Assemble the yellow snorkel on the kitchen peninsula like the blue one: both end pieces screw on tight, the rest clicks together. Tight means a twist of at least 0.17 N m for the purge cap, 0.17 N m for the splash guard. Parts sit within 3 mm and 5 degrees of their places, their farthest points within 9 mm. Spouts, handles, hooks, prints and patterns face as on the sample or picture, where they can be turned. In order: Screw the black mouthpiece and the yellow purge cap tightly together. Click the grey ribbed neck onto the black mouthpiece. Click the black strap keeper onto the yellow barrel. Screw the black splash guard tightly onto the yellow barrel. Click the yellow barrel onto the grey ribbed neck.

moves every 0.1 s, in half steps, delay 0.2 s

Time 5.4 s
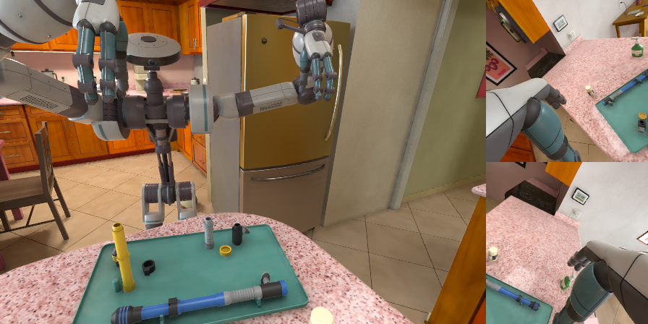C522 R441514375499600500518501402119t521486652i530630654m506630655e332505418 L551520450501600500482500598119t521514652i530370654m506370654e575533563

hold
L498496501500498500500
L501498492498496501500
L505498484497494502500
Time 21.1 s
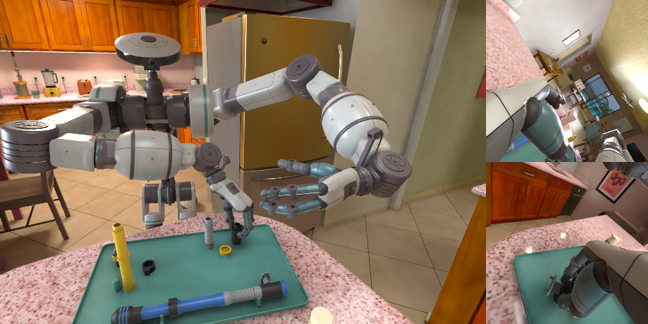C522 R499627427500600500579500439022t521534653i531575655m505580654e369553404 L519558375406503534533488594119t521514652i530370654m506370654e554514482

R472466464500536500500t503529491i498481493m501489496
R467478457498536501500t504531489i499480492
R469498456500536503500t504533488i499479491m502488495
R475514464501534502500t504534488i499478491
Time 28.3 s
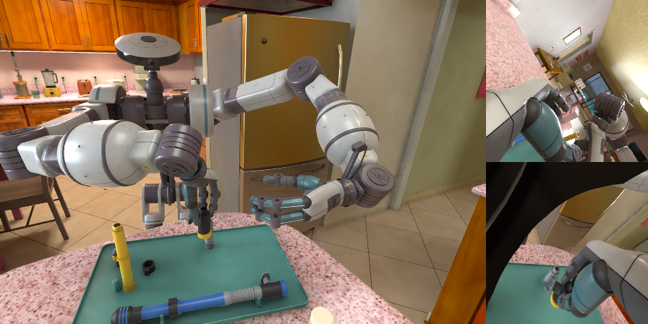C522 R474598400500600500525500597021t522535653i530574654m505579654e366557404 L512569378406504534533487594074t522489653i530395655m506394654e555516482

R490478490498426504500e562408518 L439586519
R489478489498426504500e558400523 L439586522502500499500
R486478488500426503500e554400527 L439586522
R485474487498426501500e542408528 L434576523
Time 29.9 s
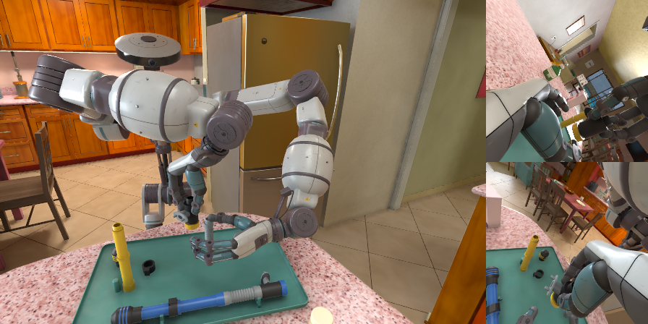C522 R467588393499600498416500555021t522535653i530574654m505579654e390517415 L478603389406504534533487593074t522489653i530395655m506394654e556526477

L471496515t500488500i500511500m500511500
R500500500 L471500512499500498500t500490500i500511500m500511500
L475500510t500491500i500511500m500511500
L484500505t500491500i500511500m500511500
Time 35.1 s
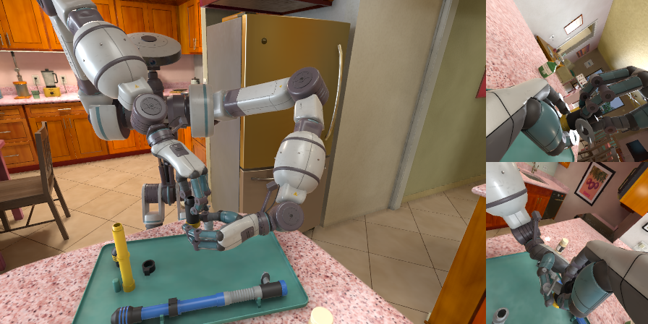C522 R470588396506600498572494431022t522535653i529574654m506579653e373458457 L469601394406504534533488593019t523464652i530416655m506431650e556524478

R502500496503576498500e472548434
R502498496502580499500e493554435
R500498497502582499500e507564431
R502502499503584500500e518576425
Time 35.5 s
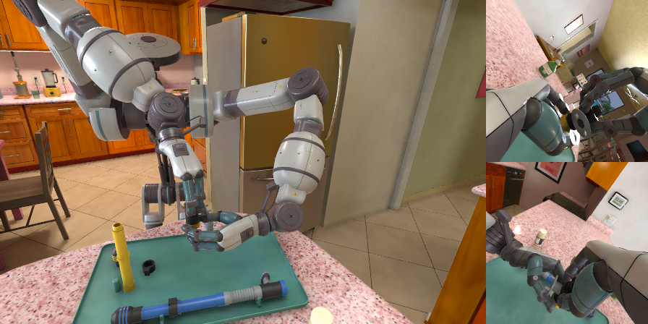C522 R470588395506600496535494407022t522535653i529574654m506579653e368465447 L469601394406505534533487593019t523464652i530416655m506431650e556524478

R500500497503584500500e530588424 Lt505471490
R498502497503584500500e534594426
R496502498504584499500e552574453
R496502498506584501500
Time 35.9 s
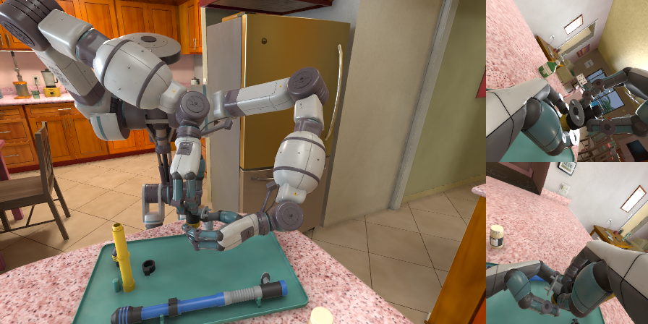C522 R470588394505600494478496403022t522535653i529574654m506579653e370479433 L469601394406505534533488593019t523464652i530416655m506431650e556524479

R498498501504582502500
R498500504504582502500e559546485
R497502502504582502500e539584459
R495502496506582501500e527602449
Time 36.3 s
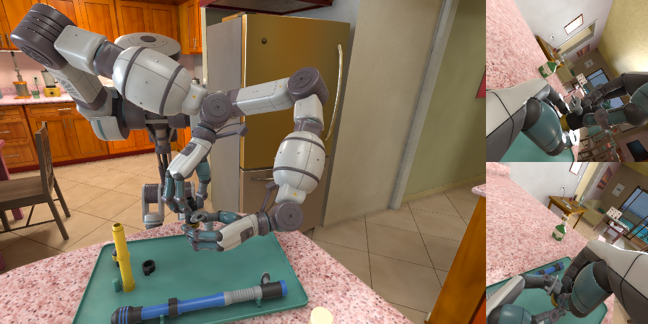C522 R469588393503600494427498431022t522535653i529574654m506579653e381490427 L469601394406505534533487593019t523464652i530416655m506431650e556524478

R494504495506568501500e518590458
R494504499504552502500e515564473
R498498504501528502500
hold
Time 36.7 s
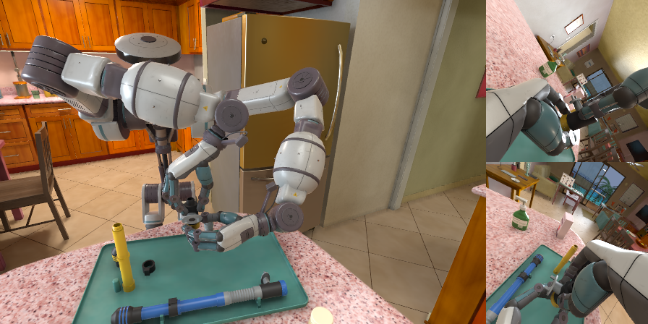C522 R469589393501600495403500476022t522534653i529574654m506579653e387507418 L469602394406504534533487593019t522464652i530416655m506431650e556524479

R499498506501502502500
hold
hold
R500502497501498502500 Lt505477493i499524492
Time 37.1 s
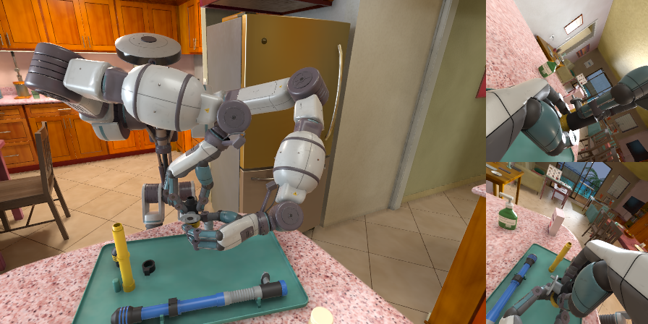C522 R469588394500600495401500485022t523534653i529574654m506579653e388511417 L469601395406505534533488593019t522464652i530416655m506431650e556524479

R500500500500496500500 L499500498t502491498i500510498
R500498503500496500500 Lt500501500i500499500
R500496503500494500500 Lm500499500
R501498502498478501500e495484506 Li500499500m500498500
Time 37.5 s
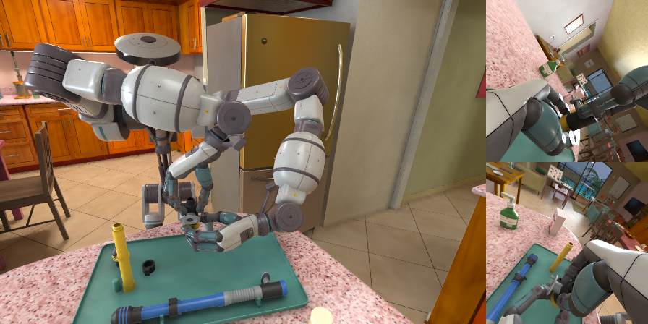C522 R468588393500600496401500483022t523535653i529575654m506579653e388511417 L469602394406504534533487593021t522465653i530416655m506431650e556524478

R503500500498458501500e491458517 Lt501500500
R503500500500432503500 Lt501501500i500498500m500497501
R502500503498412504500 Lt500506500i500494499m500490502
R502500503497402502500 Lt500510500i500491499m500483503
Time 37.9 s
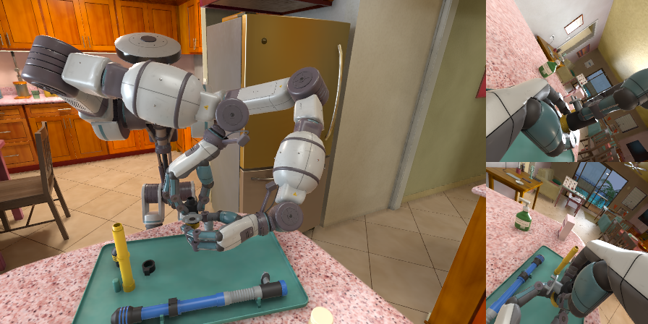C522 R469588393501600495407499464022t523534653i529575654m506579653e387507419 L469601394406504534533487593024t522467653i530414655m506430650e556524479

R502498503497400502500 Li500494499m500484503
R501500502498400501500e407488491 Lt500504500i500499500m500489502
R501500504498400501500 Li500503500
R501498504497400500500e389504490 Lm500498501
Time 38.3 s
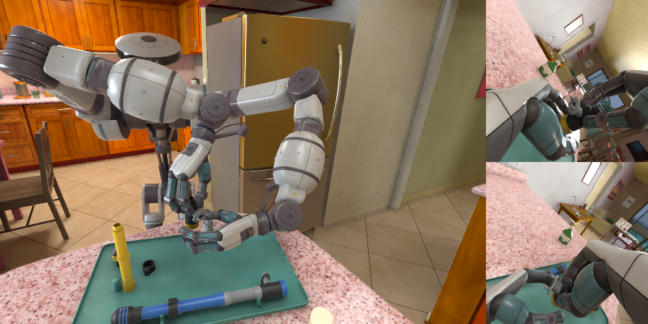C522 R470588394501600494451496413022t523534653i529575654m506579653e375503418 L469601394406505534533487593046t522476653i530406654m506413653e556524478

R499500506497398500500 Lm500499501
R499500506498398501500e382530488
R496502505498400501500e389538490
R497500502500406500500e400538494
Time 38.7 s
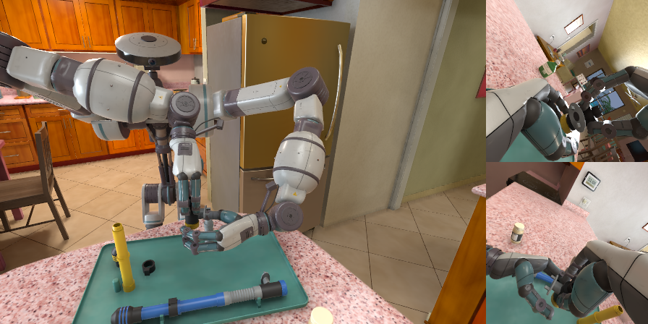C522 R470588395502600494520494402022t523534653i529575654m506579653e355503416 L469601394406504534533487594046t522476653i530409655m506410654e556524478

R497498502500412500500t502534487m500488495
R497498502499420498500e434540496
R496500501499428498500
R497500500502434499500
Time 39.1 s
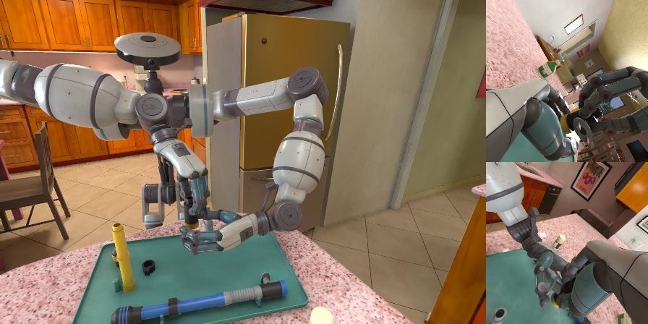C522 R470588396503600495575494434021t523535653i529575654m506579653e336510415 L469601394406505534533487594046t522476653i530409655m506410655e556524479

R497500500503436500500
R496502498501436502500e484562482
R497500500500434500500
R497500500500432500500
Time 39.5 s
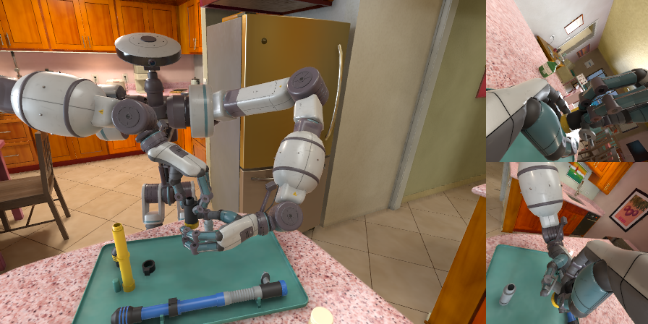C522 R469588397504600496597495475021t523535653i529575654m505579653e328519413 L469601394406505534533487593046t522476653i530409655m506410655e556524479

R497500500501428502500e520582477
R496502498501426502500
R497500500501432502500
R497502500501442502500e545542486
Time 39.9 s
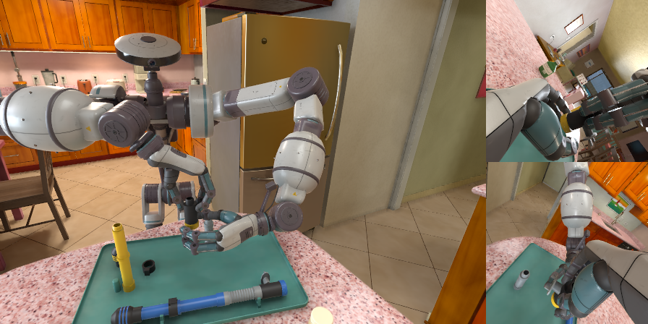C522 R468588397505600497597496523021t523535653i529575654m505579653e329534408 L469601394406505534533487593046t522476653i530409655m506410655e556524479

R500500500501464502500
R500500500501484502500
R498502501t501533488
hold
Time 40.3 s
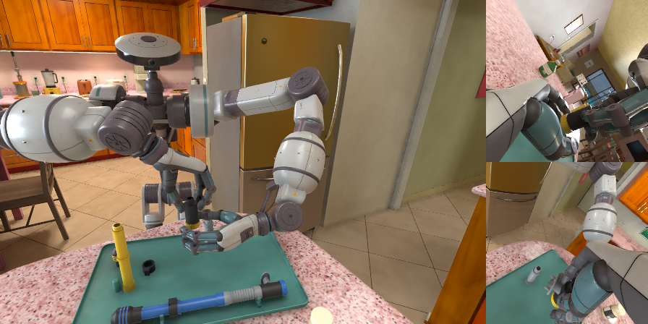C522 R468588396505600499584496554021t523535653i529575654m505579653e337543406 L469601394406504534533487593046t522476653i530409655m506410655e556524479

hold
hold
L504504499t499498501i500503500m500503500
L506506498500498500500t499494501i500506500m500507500
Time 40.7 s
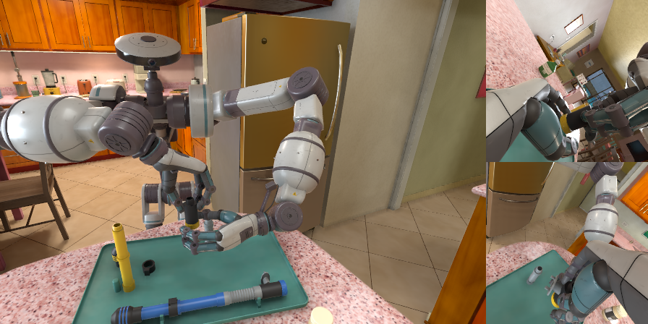C522 R468588397505600499583497555021t522535653i529575654m505579653e337543406 L469601394406505534533487593046t522476653i530409655m506410655e556524478

Lt500491500i500509500m500510500
L502502499t500489500i500511500m500511500
Lt500489500i500499500m500511500
Lt500496499i500505499m500501499
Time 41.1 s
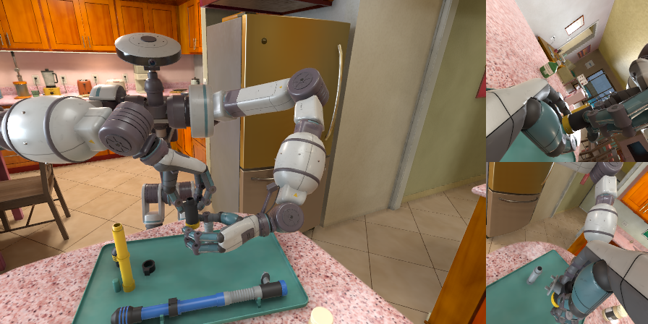C522 R468588397505600499583497555021t522535653i529575654m505579653e337543406 L469602394406504533532487594033t521469653i530415655m506417655e556525479

Lt502484495i499514496m500502498
R500498500500502500500 Lt503474490i499524493m500504496
R501498502500516500500 Lt504469488i499526491m500508496
R501498502502532499500 Lt504469489i499528491m500508497
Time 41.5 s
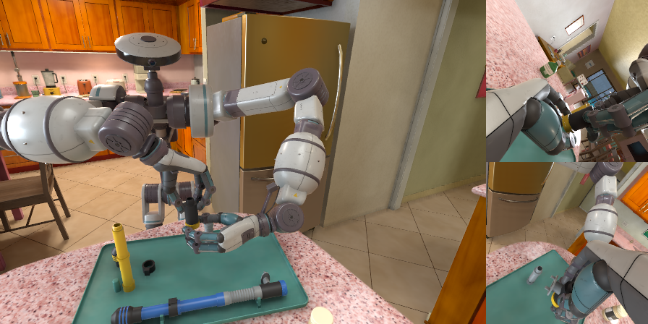C522 R468588396505600499584497555021t522535653i529575654m505579653e337543406 L469602394406504533532487594026t521465653i530415655m506423653e556525479

R503498500503552498500e460464513
R502498499503568498500 Lt505472490
R503496500503574498500 Li499529490
R503498500505574496500e468418524
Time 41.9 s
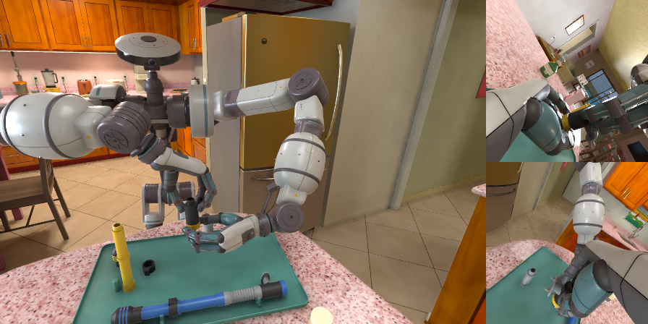C522 R468588396505600500595496531021t521535653i529575654m505579653e333540407 L469602394406504533532487594019t520462652i530414655m506432650e556525478

R504500499504570495500
R503498498502566496500
R502496499502562496500
R502498499503564498500e514452515
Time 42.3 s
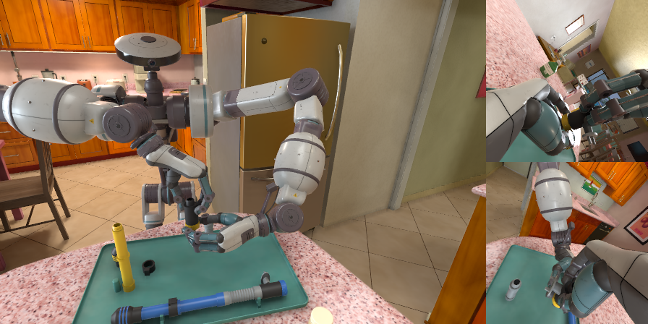C522 R469589396506600500598494481021t521535653i529575654m505579653e327524411 L469602394406504533532487594019t520462652i529414655m506432650e556525478

R502500499503566498500e518478504
R503498498503570498500 L502500499
R502500496503574498500
R502498496504578499500e558464503
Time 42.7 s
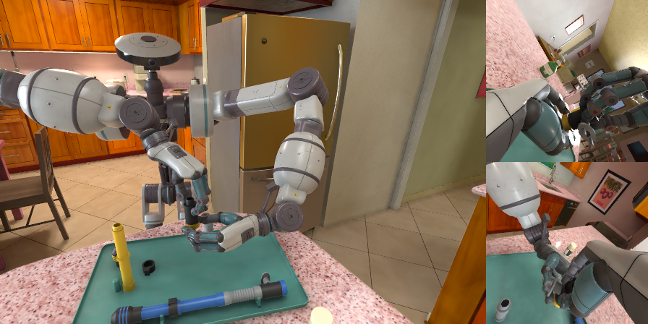C522 R470588396508600499580493440021t521535653i529575654m505579653e330514414 L469602394406505533532487594019t521462652i529414655m506432650e556525478

R503498498504580499500
R502500499504580499500e579466505
R502498499504578499500
R499498498504578499500e585472508
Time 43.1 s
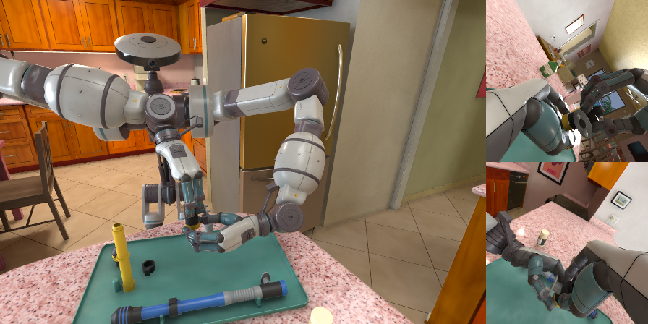C522 R470588395509600498537495407021t521535653i529575654m505579653e340509414 L469602394406505533533487594019t521462652i529414655m506432650e556525478

R499502498504578499500
R499500498504578499500e587484508
R499500498507578500500
R499500498507580500500e581492511
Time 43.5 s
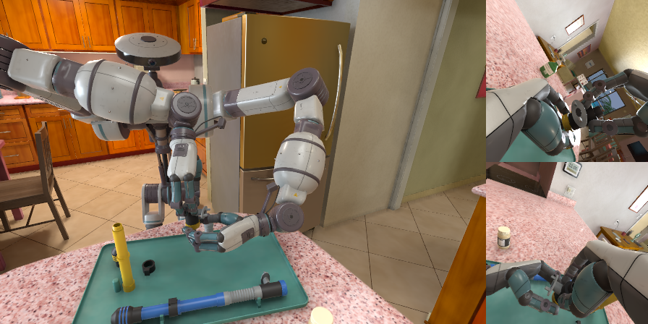C522 R470588394510599496491497400021t521535653i529575654m505579653e355504415 L469602394406505533532487594019t521463652i529414655m506432650e556525479

R499498498507580500500e581488516
R497498500504578499500t504533488
R497500500506578498500e562506508
R496504501507578500500e561504511
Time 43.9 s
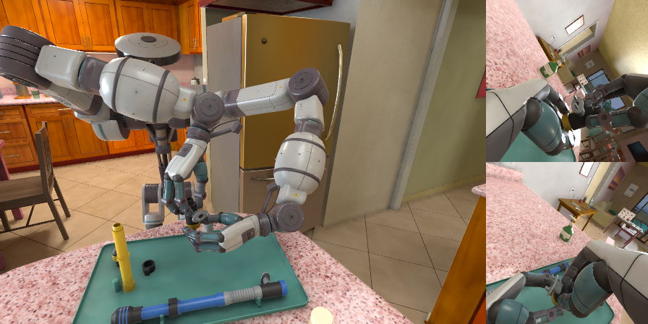C522 R469588393509599494434502425021t521535653i529574654m505579653e371503417 L470602394406505533532487594019t521463652i529414655m506432650e556525479

R497500500507576500500e559488520
R498496501504564499500
R498498501504550499500
R498502501504528499500
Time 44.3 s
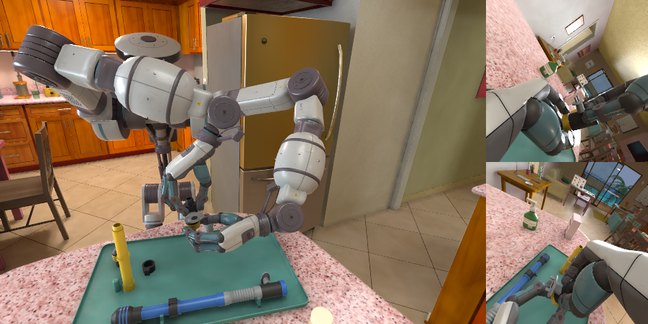C522 R469588393507599493405505468021t520535653i529574654m505580654e383502420 L470602394406505534533487594019t519462652i529414655m506432650e556525479

Rt508533489i500481493m501484494
hold
hold
R500498503500508500500
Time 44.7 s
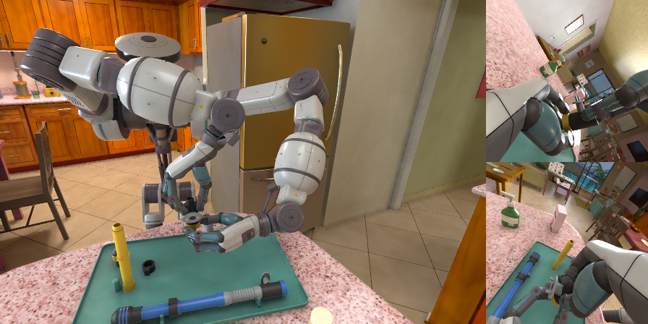C522 R468589393507600493401506485021t518535653i530573654m505581654e386504420 L470602394406505534533487594018t519462652i529414655m506432650e556525478

R500498503502516499500e509494505
R500500500502518499500t509534488i499483493m501485493e520468523
R499500498502518499500e528450536 Lt508473491i500530490
R500498500
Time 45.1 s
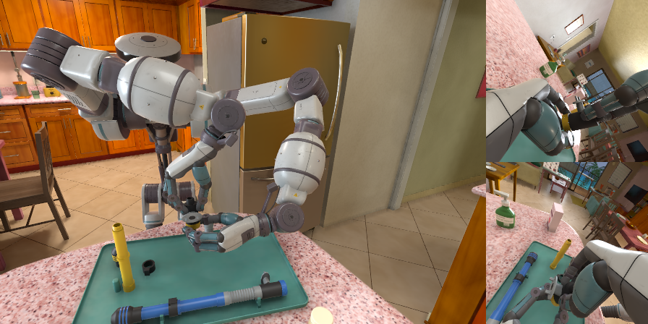C522 R468589393507600493401506491021t519535653i530572654m506581654e387503420 L470602394406505534533487594018t518462652i529414655m506432650e556525478

hold
hold
Rt510534488
Lt505480494i499523493
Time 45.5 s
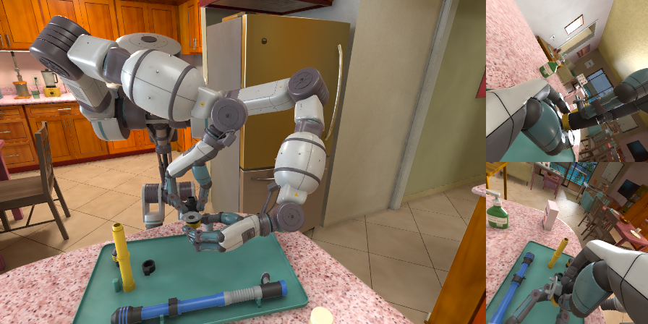C522 R468588393506600493400506497021t520535653i530572654m506580654e390497425 L470602394406505534533487594018t520462652i531414655m506432650e556525478

Lt502494498i499508498
Re495508494 L501500502t500501500i500499500
R500500503501498502500e494516489 Lt500501500m500499500
R498502501501494502500e489520486 L498500501t500501500i500499500m500498500
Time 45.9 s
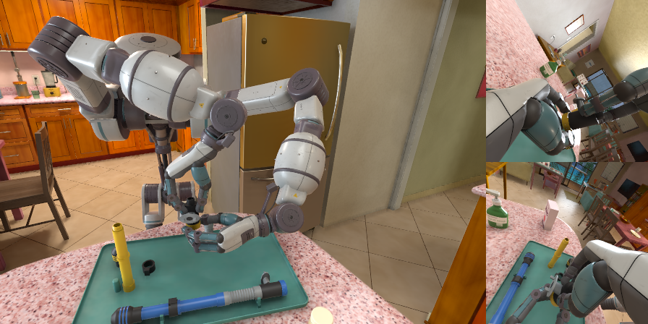C522 R468588393507600493400506497021t523534653i530572654m506579654e390497425 L469602394406505534533487594018t520462652i531414655m506432650e556525478

R500498500498480501500e483524481 Lt500501500
R500504500497462502500t502534488 Lt500502500i500498500m500496501
R503502500495440504500e474482502 Lt501507500i500494499m500489502
R506494501492422503500 Lt502512501i499491499m500483504
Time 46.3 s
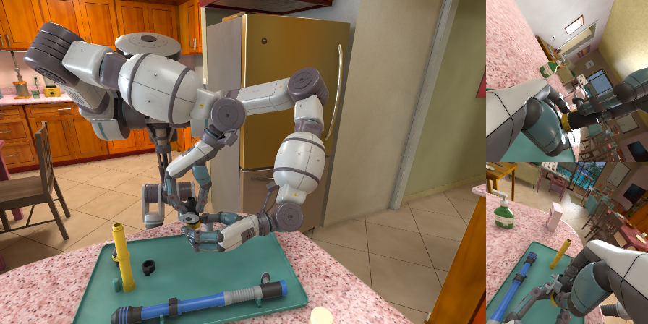C522 R468589393506600493401506487020t526535653i530573654m506578653e388501422 L469603394406505533532487594023t519464652i531412656m506430650e556524479

R505496506491414505500 Lt502510501i499495499m500484503
R502500506491412505500e440492491 Lt501505501i499500500m500489502
R502498503491412505500 Li500504500
R502500499492412503500t500533488m501488495e423492491 Li500504500m500497501
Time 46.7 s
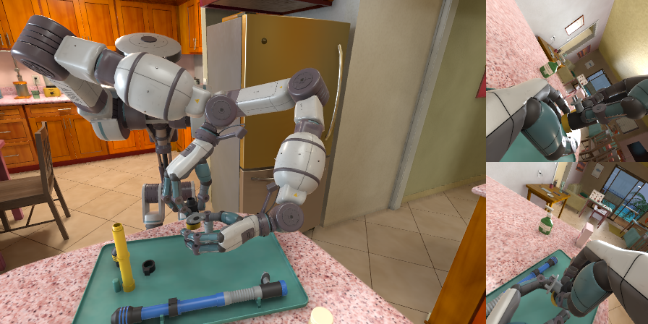C522 R469588394507599492422501438020t526535653i530573654m506578653e381497422 L469602394406504533532487594045t521475653i530405655m506413653e556525479

R501502502492410503500
R502500503492410503500e408498492
R501498504491412502500
R499498506491414502500e402508495
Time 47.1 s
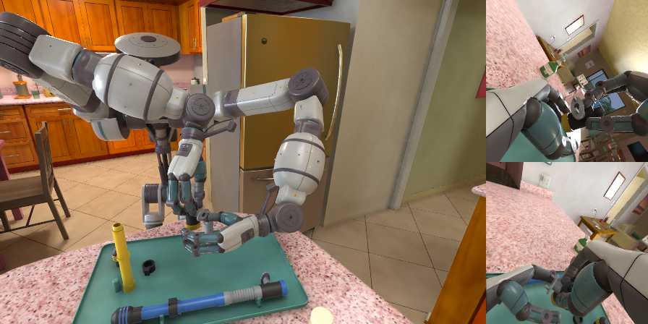C522 R470589394508599492474495404020t525535653i530573654m506578653e367496421 L469603394406504533532487594046t521475653i530409655m506409654e556525479

R496502505494428502500t499533488
R498500501496448501500
R499500498499472498500
R502502499502488499500
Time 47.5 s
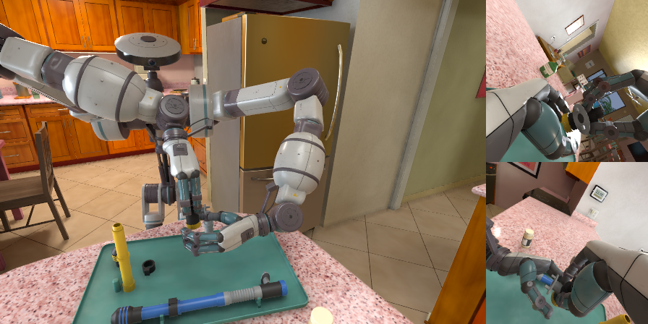C522 R470588395510599492528489405020t525535653i530573654m506578653e350497419 L469602394406505533532487594045t521475653i530409655m506409654e556525479

hold
hold
L504500495500500503500t500498500i500502500m500502500
L505500491t500495500i500505500m500505500
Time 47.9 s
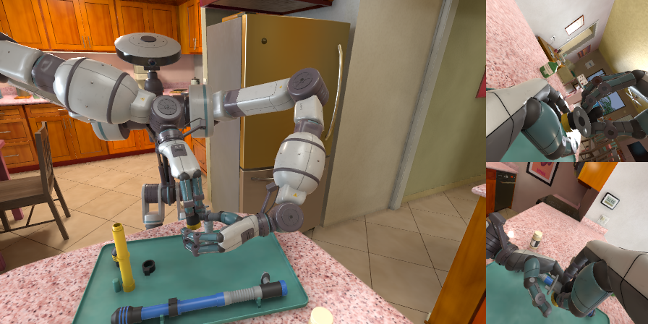C522 R470588395511599493536489407020t524535653i530573654m506579653e345499419 L469602394406505533532487594045t521475653i530409655m506409654e556525479

Lt500492500i500508500m500509500
Lt500489500i500510500m500510500
Lt500489500i500511500m500511500
Lt500502500i500499500m500511500
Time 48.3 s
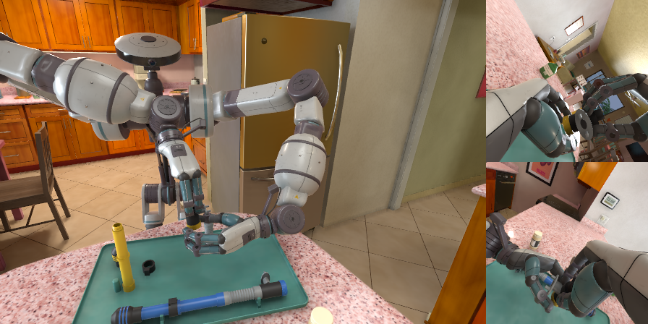C522 R470589395511599493536489407020t524535653i530573654m506579653e345499419 L470602393406503533533488594034t521469653i530415655m506416655e556526478

Lt501489497i499509497m500501499
R500498500500502500500 Lt503476492i499517494m500502497
R499500498502514499500t499533488 Lt504465488i499524492m500504496
R500500500502530496500e531488504 Lt504468488
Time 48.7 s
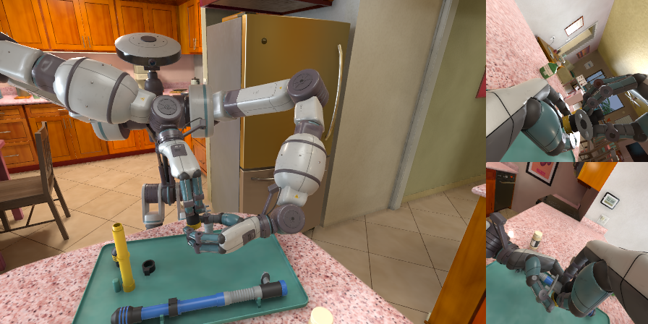C522 R470588395511599493536489407020t524535653i530573654m506579653e345499419 L470602393406503533533488594026t521467653i530417655m506425654e556526478

R500500500504548495500 Lt504468489i500526492m500506498
R502498499506562495500e565480508 Li500527491
R502498499506570495500 Lt505471490
R499498498506574495500 Li498529490
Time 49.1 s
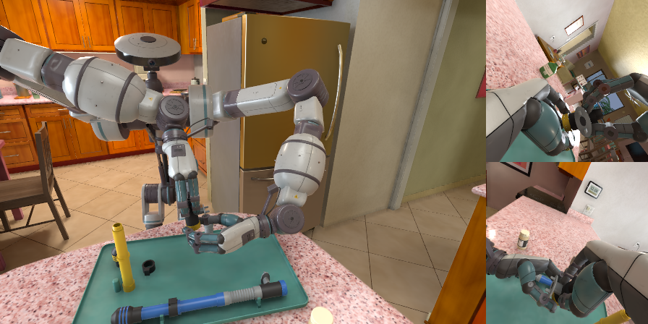C522 R470589395512599492512490401021t519535653i530572654m506581654e350498419 L470602393406503533533488594019t520462652i531415655m506431650e556526478

R497504500509574495500t507533488i499485494m501483493e574500504 Lt505471490i498529490m500502500
R496504498509572495500
R496504498508572497500 Li500523492m500502500
R496506501509572498500e567514502 Lm500502500
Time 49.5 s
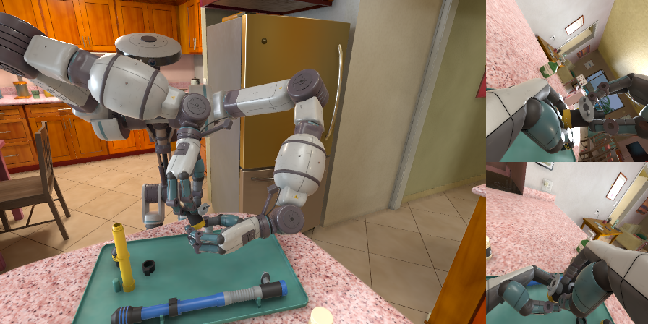C522 R470588394513599490462496408021t520535653i530572653m506580654e364496420 L470603393406503533533487594004t520453650i529425653m506433650e556526478

R496506501509572498500 Lt506483494m500502500
R494506499508572497500e554516501 L504494499498498501500i499518493m500503499
R493508498508574497500 Li499519493
R492508499509572498500e544522499 Lm501503499
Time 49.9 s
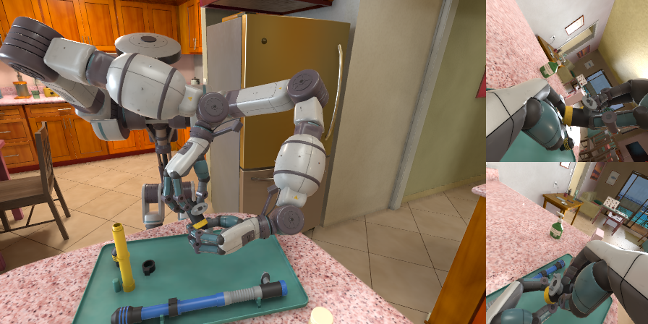C522 R470588394512599489422503437021t519535653i530571653m507581655e375498421 L470603393406503533533487594000t521445648i531430652m506434651e556526477

R492508499507560500500t511534488i499489496e538506506 Lt504489496
R493506498506544501500t512533488i499492497m499481491e533486517 Lt504490497i498518494m500502500
R496506498504524502500 Lt504492498i498515495
Rt514534488m500480490 Lt504494499i498514495m500501500
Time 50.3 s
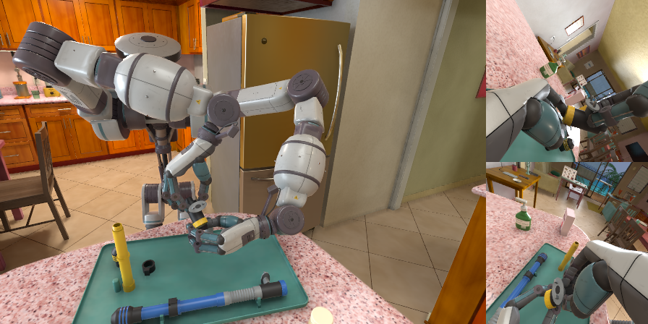C522 R469588394512599488403509476019t515535652i530567652m507583655e383500421 L470603393406503533533487594000t521444648i531430652m507435651e556526478

R493510498501504504500 Lt503497499i499512495
R492510496 Lt503500501i499510497m500499501
Lt503503501i500508497m500498501
Rt513533489 Lt502503501i500505498
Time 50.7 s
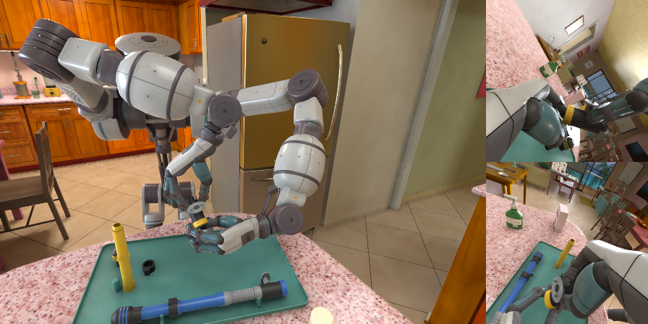C522 R469588394512599489402510483019t517536652i529568652m506582655e385499422 L469603393406503533533487594000t521445649i530430653m506435651e556526477

L506494501t501500500i500503499m500500499
R493506498499500506500 Lt499498499i500501500m500501499
R493506498499498506500 L504494499i500501499
R495508496499494506500 Lt499500499i500502499m500499500
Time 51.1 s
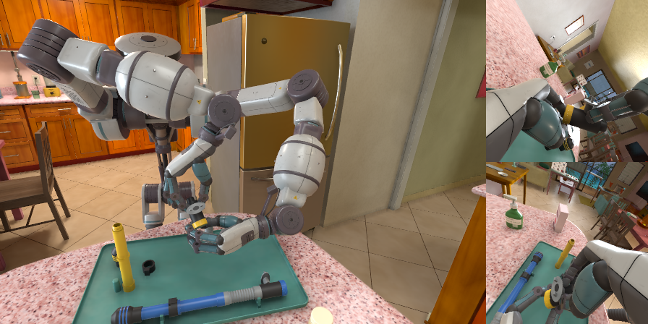C522 R469588394512599489402510483019t519535652i529568652m506582655e385499422 L469603393406503533533487594000t523447650i529427654m506433652e556526477

R498508497499482506500 Lt499501500
R498506497495464506500e494488505 Lt499503500i501502499m500496500
R499504498493442508500 Lt499510502i501498499m500490501
R498504501492424509500e465474507 Lt500517503i501492499m500485502
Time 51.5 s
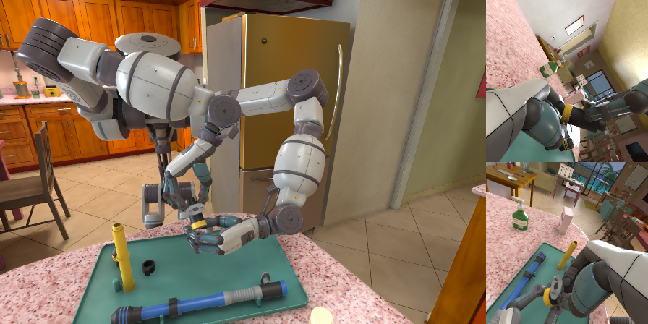C522 R469588394511599489404508473018t523536653i529568652m506580654e384498423 L469603393406503533533487594000t522446649i529423654m506433651e556526477

R498504501490414510500 Lt500520504i501488500m500484503
R500502500490412510500t501529489i500489496 Lt500519503i501485500m500486502
R501502502489412509500t495522491i500486495m500492499e433484498 L500500500500500500500t501514501i501487499m500491501
R501500502490410507500t495518492i500483493 Lt501509500i500495500m500495500
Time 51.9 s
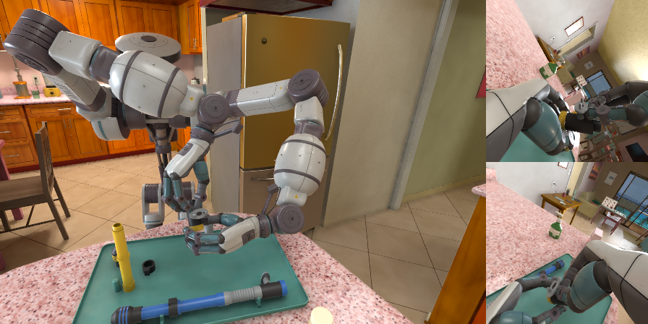C522 R469588394512599489431500428000t531552649i529567652m507569649e377494424 L470602393406503533532488594030t521465652i530412654m506417654e556526478

R502500503490410507500i500482493m500501503e414492496 Lt501504500i499503501m500498500
R500500503492426506500t493491504i500504502m499507505 Lt500501500
R500500503494460502500t493494504i500501502m500504504
Rt493496504i499500502m499502504 Li500502500
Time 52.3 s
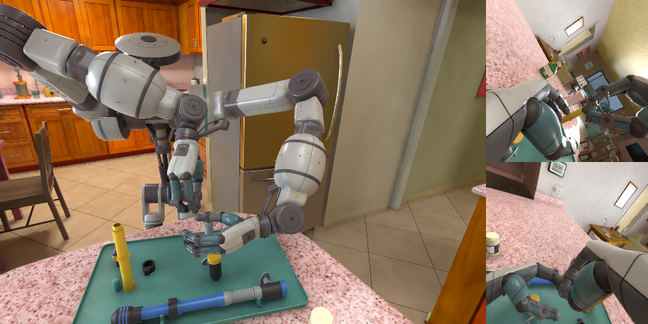C522 R470589394512599490485492401000t528552649i530566653m506566650e363492423 L470602393406503533532488594047t521476653i530406654m506410654e556526478

Rt498501502i500497501m500497501
R503500500500500500500t499504500i500496500m500496500
Rt500503499i500497499m500499499 Lt500501500i500499500m500499500
Rt500497500i500503500m500505501 L514498495t500504500i500496500m500495500
